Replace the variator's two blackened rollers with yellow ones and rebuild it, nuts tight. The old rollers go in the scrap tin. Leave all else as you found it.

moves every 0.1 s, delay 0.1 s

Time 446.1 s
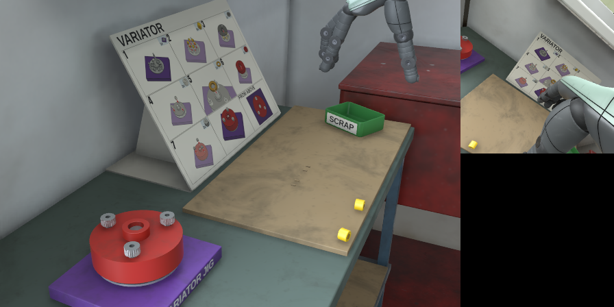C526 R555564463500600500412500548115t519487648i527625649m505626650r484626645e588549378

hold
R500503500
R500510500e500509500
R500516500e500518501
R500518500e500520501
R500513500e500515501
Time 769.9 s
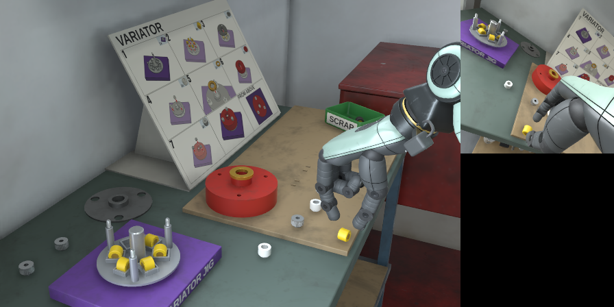C526 R543607422500600500422500563009t519536649i521577650m508553590r486549580e589589333

R499506500500502500500
R500509500
R500511500
R500510500
R500507500
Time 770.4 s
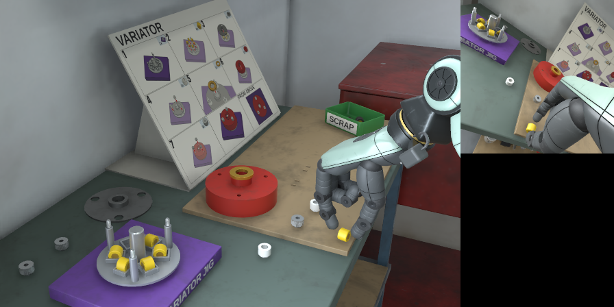C526 R543612422500600500423500564009t519537649i521577650m508553590r486549580e590589331

R500504500
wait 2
Rt501502500i501497500
Rt501505500i501494500
Ri501494500
Rt500504500i500494500
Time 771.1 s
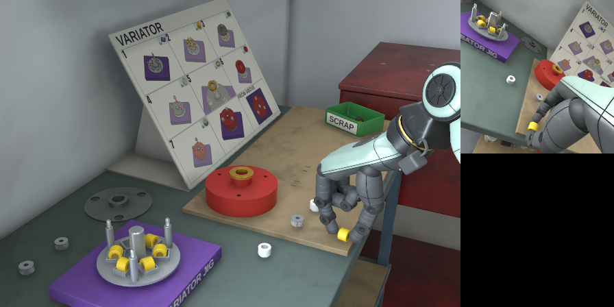C526 R543613422500600500423500564006t519538649i521574651m508553590r486549580e590589330

Rt500504500i501494500
Rt500503499i500496498m500500499r500500499
Rt500507498i501493497m500500497r500500497
Rt501509497i501491496m500500496r500500496
Rm500500496
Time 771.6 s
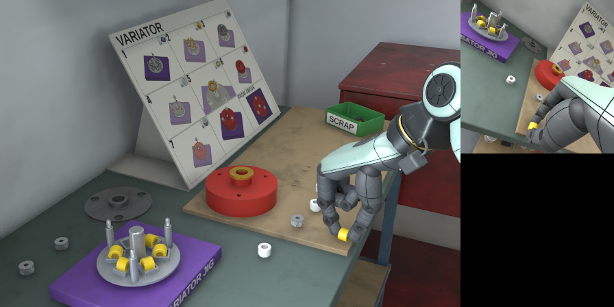C526 R543613422500600500423500564001t519541649i521570650m508553589r486549579e590589330

Rm500500496r500500497
Rm500500496r500500497
Rm500500496r500500497
Rm500500496r500501497
R500499500m500500496r500501497
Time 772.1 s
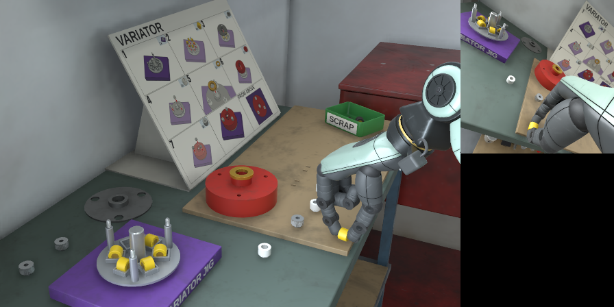C526 R543613422500600500423500564001t519541648i521570650m508553582r487549574e590589330

R500492500
R500483500500499500500m500500497r500501497
R499472499500493500500
R498463499501487499500m500501497r500501497
R493462499501484499500
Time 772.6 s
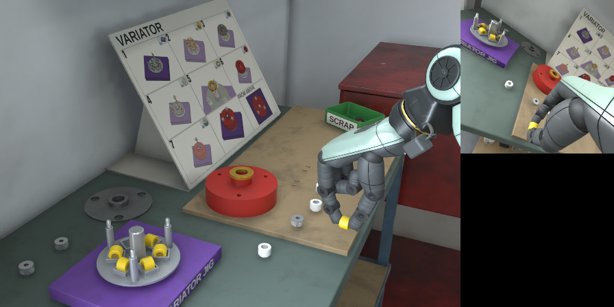C526 R543606422500600500420500561001t519541648i521570650m508553577r486550569e589589334

R485465497501482499500
R476473495501481499500
R468482493501481499500
R459490492501481499500
R453496491501482500500
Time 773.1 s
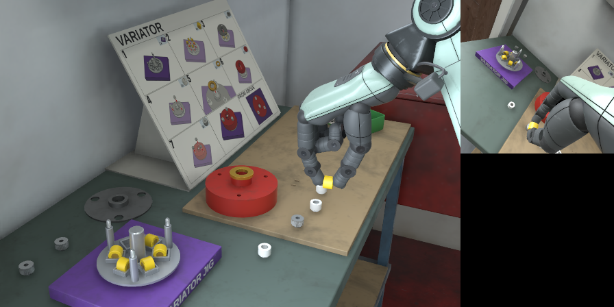C526 R533589420502600504405500531001t519541648i521570650m508554576r486551567e583587351

R450499490501482500500
R450499490501482501500
R450500489501481501500
R451500489501481501500
R450500490501482501500
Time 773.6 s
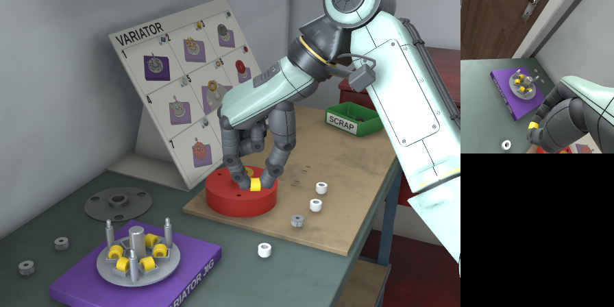C526 R506588415501600507400501496001t519541648i521570650m508554576r486551567e572584360

R450500490501482501500
R450500490502482502500
R451501490502482502500
R457503490501483502500
R463506492501484502500
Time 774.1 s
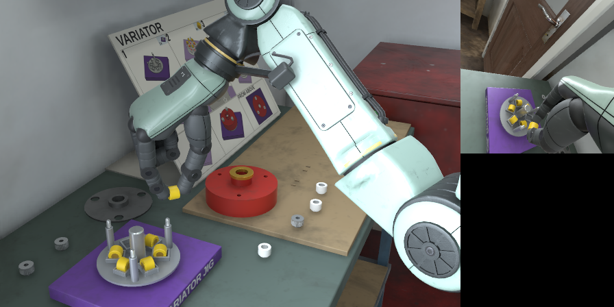C526 R478588409498600510407502462001t519541648i521570650m508554576r486551567e556577368

R474509495501487502500
R485511497501490502500
R494508499
R499503500500499501500
hold
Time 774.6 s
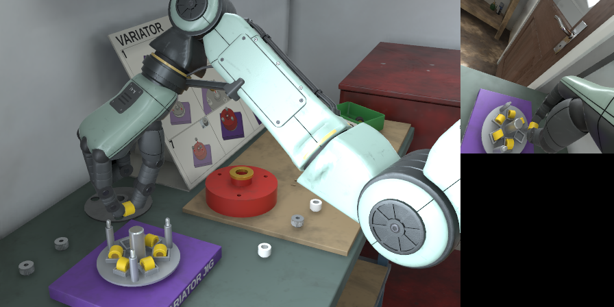C526 R466593407494599510418501443001t519541648i521570650m508554575r486551567e548573370

hold
R500503500
R500507500t502509498i501492498r500501500
R499513501
R499517502
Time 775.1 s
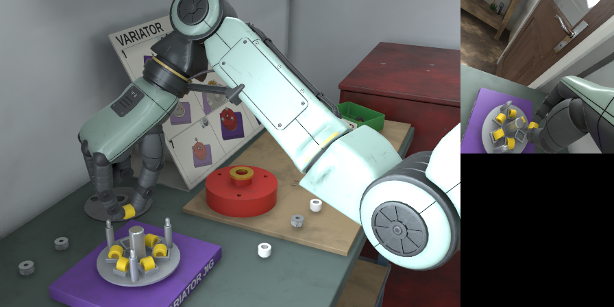C526 R466594407493599510418500443001t519541648i521570650m508554575r486551567e549573370

R499520502
R499521502
R499517502
R499511501
R500505500
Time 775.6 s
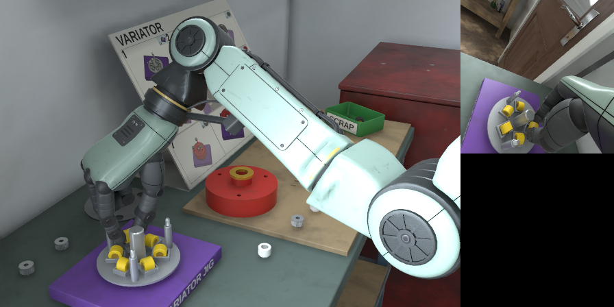C526 R465605408493599510418500443001t520542649i521570650m508554575r486552567e551575369

hold
hold
hold
Rt501506498i501494498
Rt500501500i500499500
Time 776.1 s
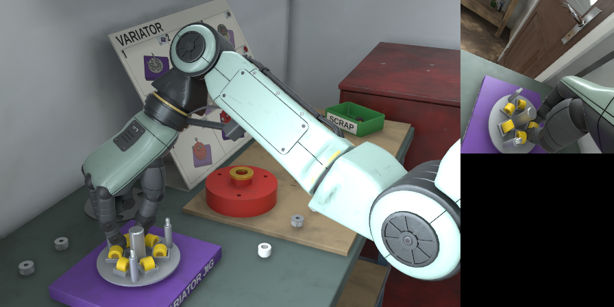C526 R465606408493599510418500443001t520542649i521570650m508554575r486552567e551575368

R499500500t500499500i500501500
hold
Rt500499500i500501500
Ri500502500
Rt500497500i499504500
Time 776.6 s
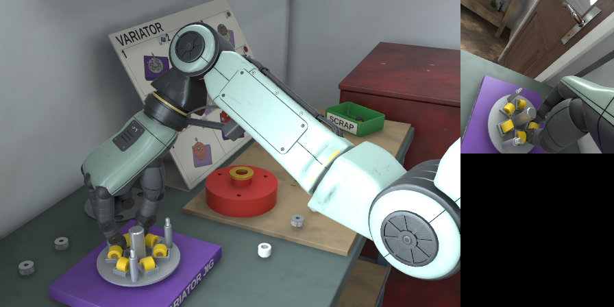C526 R465606408493599510418500443004t520539649i521571650m508554575r486552567e551575368

Ri499505500
Ri499506500
Rt500500499
hold
Ri499504501
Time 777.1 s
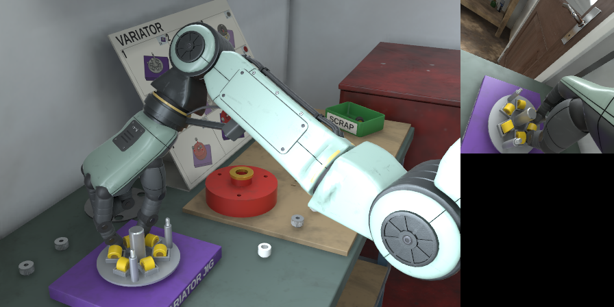C526 R465606408493599510418500443008t519537648i521574650m508554575r486552567e551575368

hold
Rt500500501
hold
hold
Rt501500500
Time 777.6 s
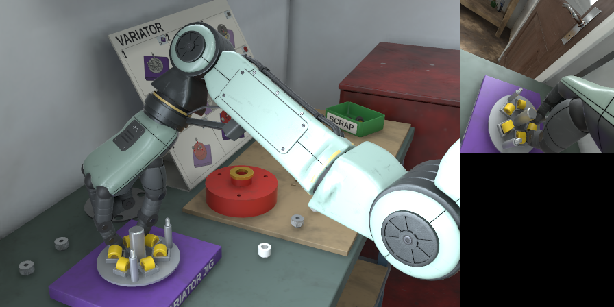C526 R465606408493599510418500443008t519538649i521575650m508554575r486552567e551575368

hold
R500499500
R500497500
R499495500i500502501
R500491499
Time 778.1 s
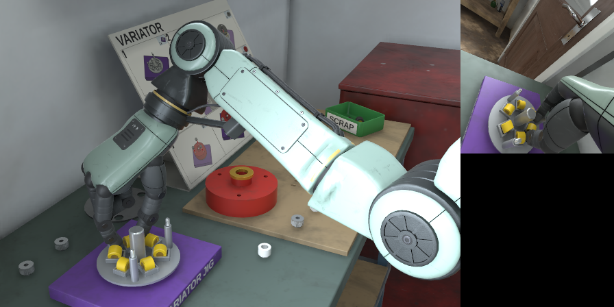C526 R465605408493599510418500443008t520538649i521577650m508554575r486552567e551575368

R501483498
R502477498i500498500
R502475497i500498499m500500502r500498505
R502479497t499500500i500497499m500498509r500497508
R501489498m500499506r500497508
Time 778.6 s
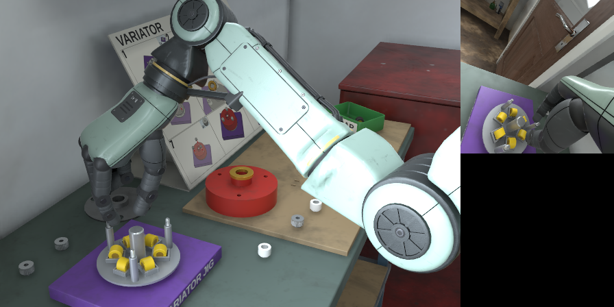C526 R466594407493599510418500443008t520538649i521576651m508554576r487550570e549574370

Rm500499509r500499507
Rm500500506
Rm500500506r500500503
R500499500
R500494500m500500502r500500501e499496501
